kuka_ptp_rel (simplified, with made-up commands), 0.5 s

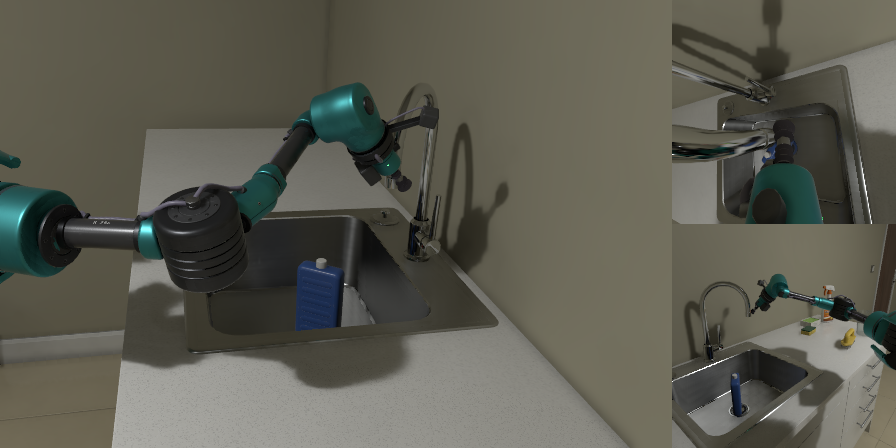R joints 124 76 -85 89 68 -68 -120, 537 -545 1128, 66 -24 -71, -60 -74 -30, 40. Torso joints 428. Camera -330 -916 1444, 80 45 -38, 51 -86 6

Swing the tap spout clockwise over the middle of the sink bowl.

PTP_REL {A1 -1.96, A2 -4.47, A3 0.81, A4 8.21, A5 -5.20, A6 -4.43, A7 12.59}
